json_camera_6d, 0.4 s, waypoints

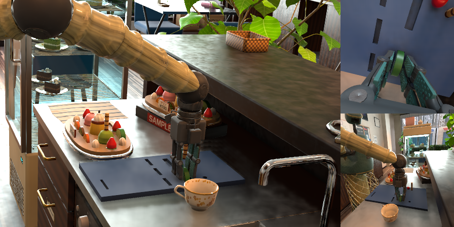R 37 151 1528, -8 95 32, 91 -6 41, 25. Base. Camera 657, 8 -95 -31
{"arm": {"position": [0.037, 0.151, 1.528], "rotation": [-0.403, -0.321, 0.857, 0.912, -0.061, 0.406], "gripper": 0.025}, "base": [0.000, 0.000, 0.000]}

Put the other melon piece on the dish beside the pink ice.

{"arm": {"position": [0.037, 0.152, 1.528], "rotation": [-0.403, -0.321, 0.857, 0.912, -0.062, 0.405], "gripper": 0.000}, "base": [0.000, 0.000, 0.000]}
